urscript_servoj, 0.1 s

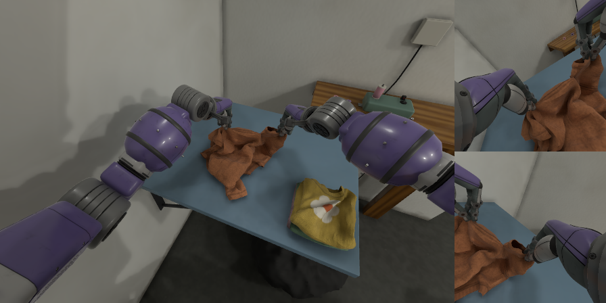R joints 82 34 -70 83 37 -46 52, 651 -96 110, 17 21 -96, 97 11 19, 0, tips 14 42 125, 22 50 126, 4 49 126, -12 47 122. L joints 64 16 -32 78 26 -58 14, 663 84 106, 18 -12 -98, -94 26 -21, 0, tips 13 -40 124, 22 -51 126, 4 -50 126, -13 -47 122. Torso joints 460. Base. Head 8 48. Camera 151 11 545, 66 9 -74, 14 -99 0
servoj([1.4277, 0.6003, -1.2207, 1.4464, 0.6496, -0.7961, 0.9145]) # right
rq_move(255) # right
set_thumb([0.014, 0.042, 0.125]) # right
set_index([0.022, 0.050, 0.126]) # right
set_middle([0.004, 0.049, 0.126]) # right
set_ring([-0.012, 0.047, 0.122]) # right
servoj([1.1136, 0.2855, -0.5626, 1.3633, 0.4601, -1.0111, 0.2517]) # left
rq_move(255) # left
set_thumb([0.013, -0.040, 0.124]) # left
set_index([0.022, -0.051, 0.126]) # left
set_middle([0.004, -0.050, 0.126]) # left
set_ring([-0.013, -0.047, 0.122]) # left
set_torso([0.460])
set_base([0.000, 0.000, 0.0000])
set_head([0.1388, 0.8362])

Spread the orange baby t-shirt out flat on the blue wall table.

servoj([1.4454, 0.5446, -1.2429, 1.3082, 0.7195, -0.7561, 0.8207]) # right
rq_move(254) # right
set_thumb([0.022, 0.088, 0.098]) # right
set_index([0.017, 0.023, 0.111]) # right
set_middle([0.005, 0.033, 0.117]) # right
servoj([1.1350, 0.2551, -0.5738, 1.2642, 0.4693, -0.9752, 0.2252]) # left
set_thumb([0.021, -0.083, 0.098]) # left
set_index([0.018, -0.022, 0.111]) # left
set_middle([0.005, -0.034, 0.117]) # left
